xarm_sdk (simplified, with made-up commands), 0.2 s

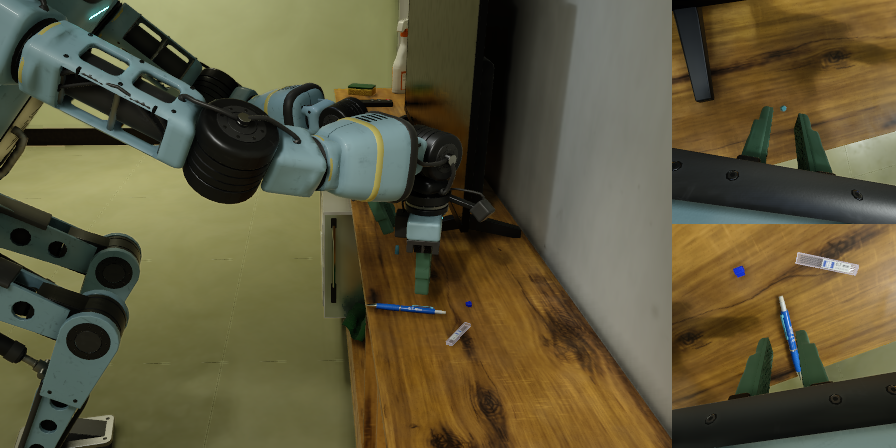R 672 -215 55, 1 0 -100, -34 -94 -1, 26. L 671 7 58, 38 -24 -89, -53 -85 0, 24. Camera 395 -1113 546, 14 91 -39, 99 -15 0
right.set_servo_cartesian([672.0, -215.5, 54.9, -179.6, -0.3, -19.7])
right.set_gripper_position(201)
left.set_servo_cartesian([670.8, 6.6, 58.1, -179.9, -26.6, -32.2])
left.set_gripper_position(188)

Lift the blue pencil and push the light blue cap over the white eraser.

right.set_servo_cartesian([671.9, -215.4, 55.2, -179.7, -0.3, -19.5])
left.set_servo_cartesian([670.0, 6.7, 57.2, -179.9, -26.6, -32.0])
